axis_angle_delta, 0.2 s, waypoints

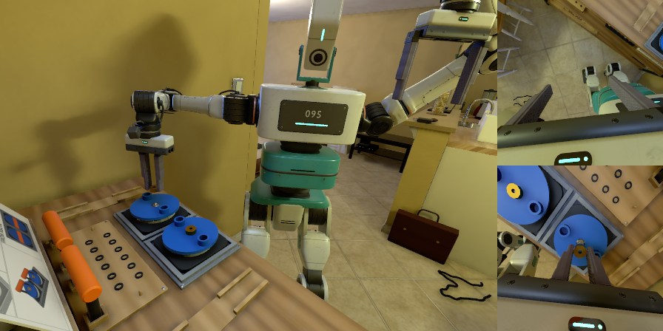R 216 -477 919, 0 1 -100, -15 -99 -1, 29. L 294 220 1249, 0 0 -100, 0 -100 0, 128. Base. Camera 866 -182 1272, -93 0 -37, -3 100 7

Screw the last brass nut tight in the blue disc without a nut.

right position: 0.0 -0.1 -0.9; rotation: 0.02 -0.43 -0.90 0.1; gripper: 2.0
left position: 0.0 0.0 0.0
base: 0.0 0.0 0.0
